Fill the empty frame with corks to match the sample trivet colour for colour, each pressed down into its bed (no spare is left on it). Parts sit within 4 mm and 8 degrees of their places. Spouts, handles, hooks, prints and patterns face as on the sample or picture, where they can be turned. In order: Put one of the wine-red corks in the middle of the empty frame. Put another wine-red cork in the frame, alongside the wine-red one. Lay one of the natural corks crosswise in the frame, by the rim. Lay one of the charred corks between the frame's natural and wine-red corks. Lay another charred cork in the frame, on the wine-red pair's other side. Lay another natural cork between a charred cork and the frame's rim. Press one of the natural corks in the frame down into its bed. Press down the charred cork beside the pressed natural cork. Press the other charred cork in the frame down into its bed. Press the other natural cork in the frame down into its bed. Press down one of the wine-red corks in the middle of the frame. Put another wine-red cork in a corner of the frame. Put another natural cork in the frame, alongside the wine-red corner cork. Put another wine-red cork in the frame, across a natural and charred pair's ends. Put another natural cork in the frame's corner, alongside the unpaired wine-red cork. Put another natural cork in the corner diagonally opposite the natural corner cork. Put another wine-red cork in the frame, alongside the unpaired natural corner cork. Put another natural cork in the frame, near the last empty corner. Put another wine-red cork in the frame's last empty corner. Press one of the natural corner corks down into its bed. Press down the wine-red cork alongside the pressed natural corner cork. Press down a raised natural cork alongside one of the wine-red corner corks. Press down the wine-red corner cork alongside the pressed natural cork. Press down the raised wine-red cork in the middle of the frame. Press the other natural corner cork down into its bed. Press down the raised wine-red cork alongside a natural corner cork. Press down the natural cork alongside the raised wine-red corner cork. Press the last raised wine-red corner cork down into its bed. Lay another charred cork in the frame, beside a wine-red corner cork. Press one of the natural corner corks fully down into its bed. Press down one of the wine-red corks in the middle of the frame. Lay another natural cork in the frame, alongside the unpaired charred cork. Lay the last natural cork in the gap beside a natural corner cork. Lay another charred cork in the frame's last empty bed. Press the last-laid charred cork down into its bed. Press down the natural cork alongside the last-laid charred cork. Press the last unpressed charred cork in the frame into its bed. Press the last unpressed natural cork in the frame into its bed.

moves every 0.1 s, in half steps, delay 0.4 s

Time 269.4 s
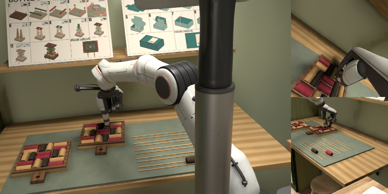C522 R449644550500600500488500599000t521550676i523581678m509562605r486557594l470555585e516564433

R503468497t501501501
R503472499t501501500
hold
R503498499i500499500
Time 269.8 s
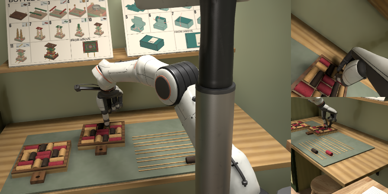C522 R449643550500600499489501599000t521550676i523582678m509562605r486557594l470555585e516564434

Rt500499500i500500499
R503484497t500493500i499505499
R504464495t500488500i499511499
R507444486t500484500i499516500
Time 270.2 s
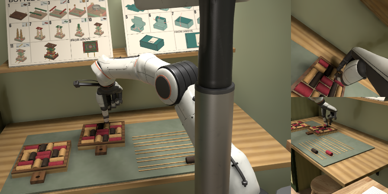C522 R449640550500600500489500599000t522551676i523583679m509562605r486557594l470555585e517563433

R511432474t500483500i499518500
R513424464t500484500i499517500
R516428457t500489500
R520436452
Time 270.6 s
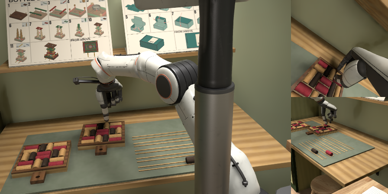C522 R449635550500600500489500599011t522543676i522589678m509562605r486557594l470555585e517563432

R520448452
R518460457
R514474467
R509486480
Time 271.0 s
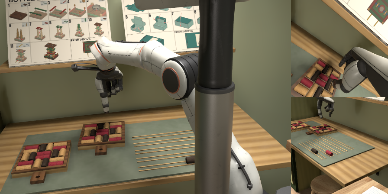C522 R452620542500600501489499599039t521525677i521608678m509562605r486557594l470555585e521557426

R505494491
hold
hold
hold
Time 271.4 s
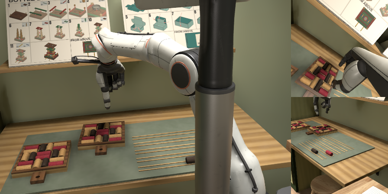C522 R455612534500600501489499599040t521524677i521609678m509562605r486557594l470555585e525551418

hold
hold
hold
hold
